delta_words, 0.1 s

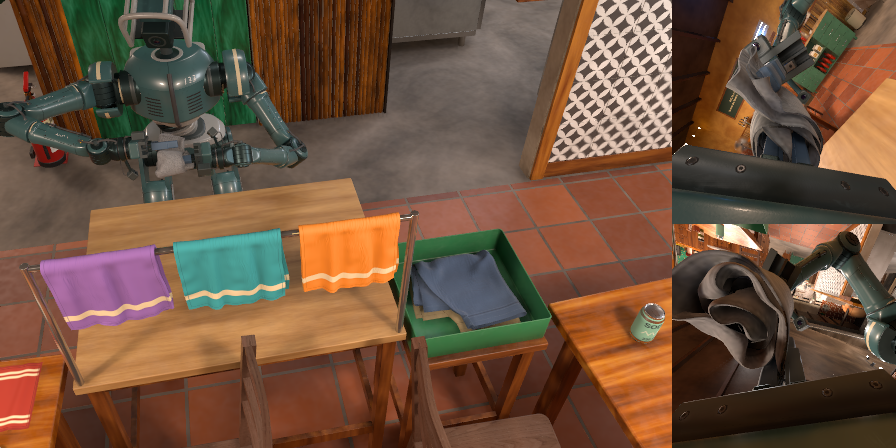R -457 1109 1487, 98 1 20, -19 45 88, 4. L -466 1151 1448, -98 -1 -22, -8 95 29, 4. Base. Camera 2242, 1 69 72, 100 -1 0

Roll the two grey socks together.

R right 1 up 3 near 6 tipaway 6 tipleft 1 close 4 L down 1 tipaway 2 tipleft 1 close 1 B500500500
